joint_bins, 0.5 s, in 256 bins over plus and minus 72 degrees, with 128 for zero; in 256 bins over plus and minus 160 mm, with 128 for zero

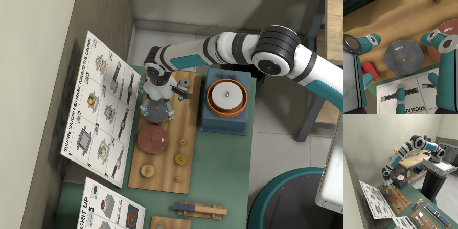R joints 2 60 73 0 47 -30, 706 -18 87, -1 0 -100, 89 47 -1, 113, tips 0 -64 147, 61 -20 146, 38 52 146, -38 52 147, -61 -20 146. Torso joints 830. Base. Camera 349 761 1778, 16 -40 -90, -94 -35 -1

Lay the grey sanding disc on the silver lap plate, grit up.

127 136 119 128 129 124 183 128 128 128 128 128 128 128 128 128 128 128 128 128 128 128 128 128 128 128
